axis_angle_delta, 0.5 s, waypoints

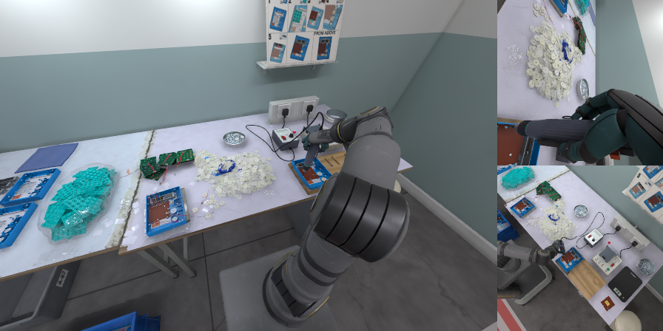R 401 -232 187, 36 -28 -89, 64 77 2, 31, tips 14 14 105, 21 58 105, 5 58 106. Base. Head -17 45. Camera 17 134 573, 68 -21 -71, -29 -96 0

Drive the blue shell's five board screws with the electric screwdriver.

position: -0.1 -0.1 0.0; gripper: 1.6; thumb: 0.0 1.6 -0.3; index: -0.2 -0.9 -0.2; middle: 0.1 -0.7 -0.2
